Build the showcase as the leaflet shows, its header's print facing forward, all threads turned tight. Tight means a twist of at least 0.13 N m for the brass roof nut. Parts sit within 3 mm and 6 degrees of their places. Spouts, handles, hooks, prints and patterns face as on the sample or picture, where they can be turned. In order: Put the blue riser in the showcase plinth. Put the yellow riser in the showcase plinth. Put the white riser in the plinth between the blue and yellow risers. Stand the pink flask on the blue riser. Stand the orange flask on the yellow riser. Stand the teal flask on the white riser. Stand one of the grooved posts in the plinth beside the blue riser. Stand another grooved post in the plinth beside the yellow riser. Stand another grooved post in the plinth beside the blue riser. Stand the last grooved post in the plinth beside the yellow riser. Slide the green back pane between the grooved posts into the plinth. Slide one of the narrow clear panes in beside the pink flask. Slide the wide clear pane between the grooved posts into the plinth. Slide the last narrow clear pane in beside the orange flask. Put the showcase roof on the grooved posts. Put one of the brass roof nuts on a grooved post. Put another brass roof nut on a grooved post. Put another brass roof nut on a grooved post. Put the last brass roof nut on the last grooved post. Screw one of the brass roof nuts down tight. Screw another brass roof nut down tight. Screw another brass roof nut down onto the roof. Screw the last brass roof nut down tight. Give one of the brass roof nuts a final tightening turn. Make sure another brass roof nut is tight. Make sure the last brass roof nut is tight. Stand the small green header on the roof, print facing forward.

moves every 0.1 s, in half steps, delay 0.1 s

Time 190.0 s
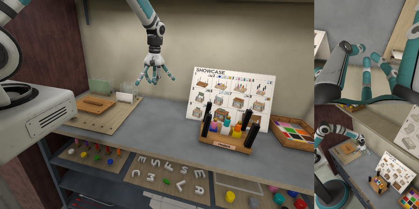C527 R495564440500600500449500586018t500483647i613464629m510513647r490514646l390465632e443447370

hold
R489498505500502500500
R472500515500506500500
R447500533500512500500
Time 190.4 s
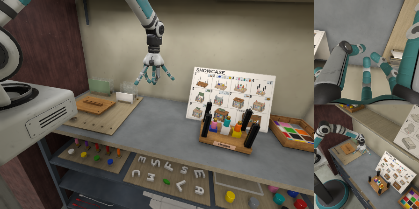C527 R493564441500600500450500586018t500483647i613464629m510513647r490514646l390465632e443447371

R425500547500516500500
R408500557500520500500
R400498564500522500500
R398496567502524501500
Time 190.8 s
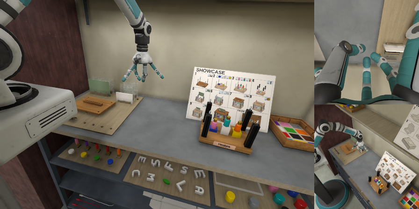C527 R476565452500600499462501592018t500483647i613464629m510513647r490514646l390465632e437447375

R398496567502524501500
R399496568502524501500
R399494568502524501500
R399496568500524500500
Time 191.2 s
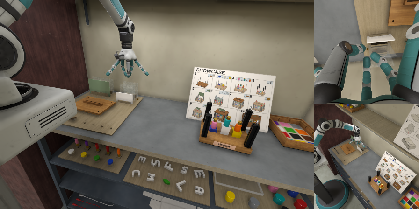C527 R454564467500600500479500598018t500483647i613464629m510513647r490514646l390465632e428450382

R399496568500522500500
R399498568502522501500
R399498568502524501500
R401498567502524501500
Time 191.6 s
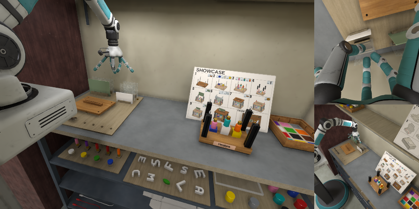C527 R431564482501600499496501600018t500483647i613464629m510513647r490514646l390465632e419456390

R401498567502522501500
R401500567502522501500
R401502567502524501500
R409504562502522501500
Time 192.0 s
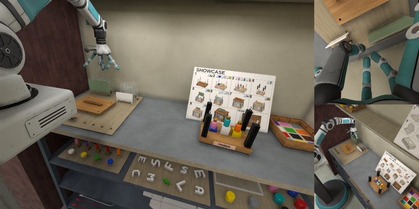C527 R409564498500600499514501599018t500483647i613464629m510513647r490514646l390465632e410467399

R423506553502518501500
R452512532502512501500
R481518513
R497510500
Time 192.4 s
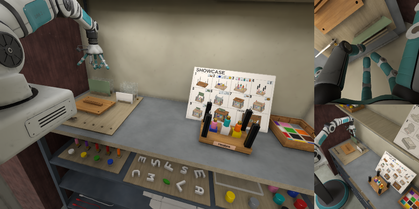C527 R394567508500600499526501597018t500483647i613464629m510513647r490514646l390465632e402484407

hold
hold
R502498497
hold
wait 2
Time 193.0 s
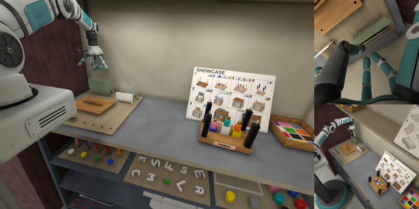C527 R394568508500600500526500597018t500483647i613464629m510513647r490514646l390465632e402485408

R505496496
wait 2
R501498496
hold
R501506496
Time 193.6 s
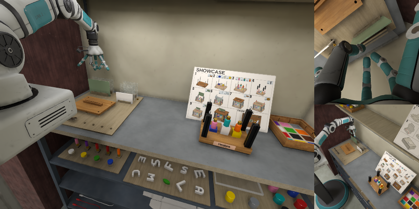C527 R394568508500600500526500597018t500483647i613464629m510513647r490514646l390465632e402485408

R502518497
R501542498
R501570498
R501584496
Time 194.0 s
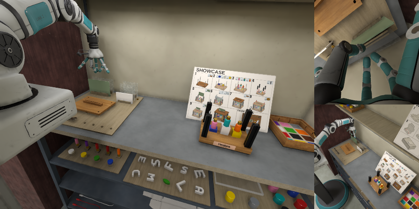C527 R394573508500600500526500597018t500483647i613464629m510513647r490514646l390465632e402487408

R501578496
R501560498
R502540497
R502522497
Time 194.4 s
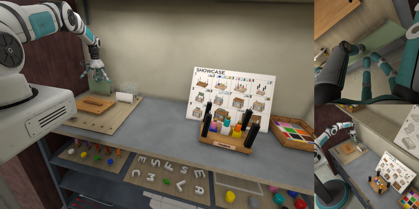C527 R394591508500600500526500597018t500483647i613464629m510513647r490514646l390465632e402496411

R501506496
R501500496
hold
hold
Rt500503500m498497500r501498500l497499497
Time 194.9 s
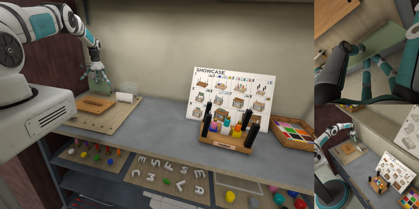C527 R394593508500600500526500597018t500483647i613464629m510513647r490514646l390465632e402497411

Rt500505500m497496500r502496500
Rt500505500m497496500
Rt500505500m497496500r503496500
Rt500505500m497496500r503496500
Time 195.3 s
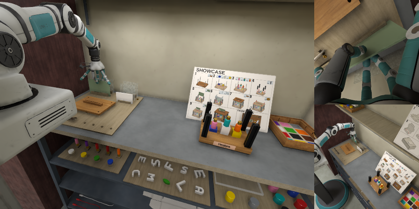C527 R394593508500600500526500597010t500487647i613464629m508511647r492511646l390464632e402497411

Rt500505500m496496500r503496500
Rt500502500m497496501r504496500
Rt500505497m496495497r503496497
Rt500515490i497501502m491488490r509489491l500499500
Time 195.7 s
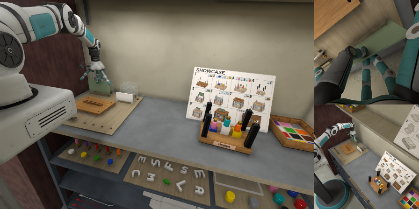C527 R394593508500600500526500597005t500490648i613464629m507508649r493509648l390464632e402497411

Rt500524482i494501505m486482482r513483484l503501502
Rt500526480i494502505m485480481r515481483l506502505
Rt500525481i494502505l506502505
Rt500524482i494502505r514482484l506502505
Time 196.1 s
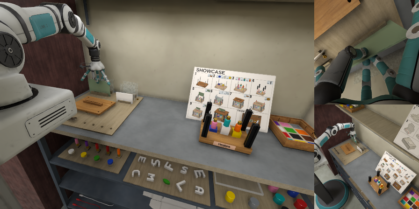C527 R394593508500600500526500597001t500492646i608465633m506507647r494507646l393465634e402497411

Ri494502505l506502505
Ri494502504l504501503
Ri494502504
hold
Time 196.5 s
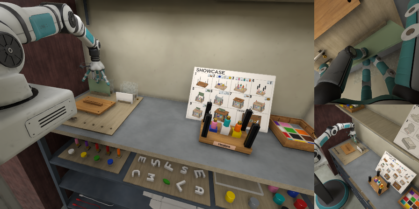C527 R394593508500600500526500597001t500492646i600468640m506507647r494507646l400467640e402497411

R501494496i494502503
hold
hold
Ri495501502r513482484
hold
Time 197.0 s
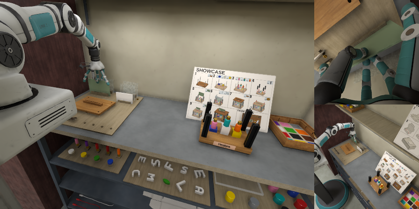C527 R394593508500600500526500597001t500492646i591470644m506507647r494507646l400467640e402497411

Ri509497494l495498496
Ri512496492
Ri513496492l495499496
Ri512496491l495499496
Ri511497492l495499496
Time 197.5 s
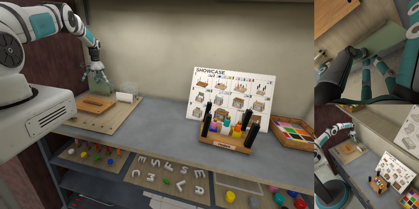C527 R394593508500600500526500597001t500492646i603466637m506507647r494507646l398467638e402497411

Rl495498496
Rl495498496
Rl495498496
hold
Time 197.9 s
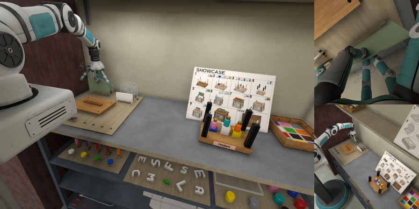C527 R394593508500600500526500597001t500492646i612464630m506507647r494507646l393465635e402497411

hold
R501486498
R502474497
R501460496
R503448492
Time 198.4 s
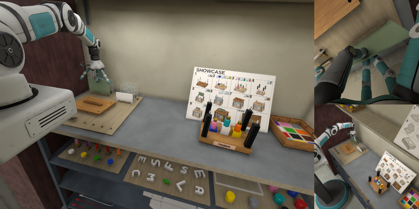C527 R394591508500600500526500597001t500492646i612464630m506507647r494507646l392465634e402496411

R514438483
R531432471500502500500
R553430450500504500500
R573434432
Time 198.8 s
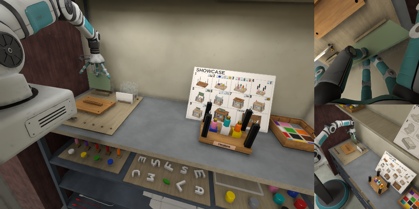C527 R397578505500600500526500597001t500492646i612464630m506507647r494507646l392465634e403484407

R585440426500504500500
R591446428
R599454433498504499500
R606460438498504499500
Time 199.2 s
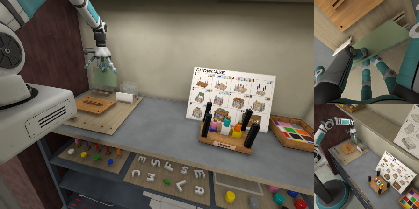C527 R415566490500600501529499596001t500492646i612464630m506507647r494507646l392465634e411462396

R610468446500504500500
R608472452500504500500
R595478460
R575482468498502499500
